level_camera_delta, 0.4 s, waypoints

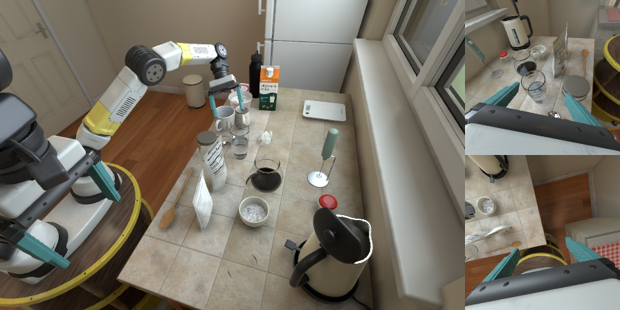R -256 329 186, 0 100 0, -30 0 -95, 110. L -45 539 822, 16 63 -76, -95 30 6, 110. Camera 733, -3 70 72, 100 5 0

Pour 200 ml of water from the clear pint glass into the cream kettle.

R500500500 L521562525473477526500
